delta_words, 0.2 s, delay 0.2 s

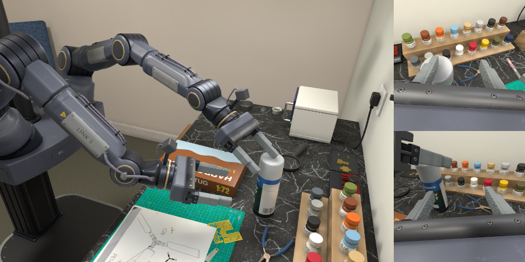R 71 476 548, 98 21 -1, -1 1 -100, 90. L 168 441 600, 65 49 -58, -68 2 -73, 73. Camera 637, 1 52 86, 100 -2 0

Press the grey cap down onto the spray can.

R right 2 down 2 near 1 tipaway 0 L left 2 down 15 away 2 tipaway 1 tipleft 3
